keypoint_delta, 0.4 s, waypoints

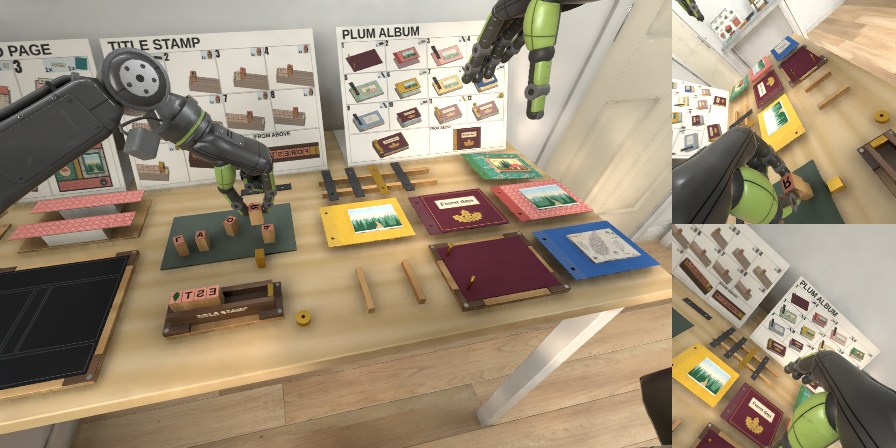R 200 140 391, 0 100 0, -28 0 96, 96, tips 15 -12 123, 21 106 124, 4 106 125, -13 107 122, -28 104 102. L -129 324 388, 1 100 0, -97 1 -23, 7, tips 15 -31 124, 16 -60 125, 7 -45 62, -10 -42 56, -22 -42 51. Base. Camera 418, 0 68 73, 100 0 0

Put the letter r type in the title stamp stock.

R500500500 L497499454505500510489500483t502483495i503517494m500500500r500501500l501501500 B500500500
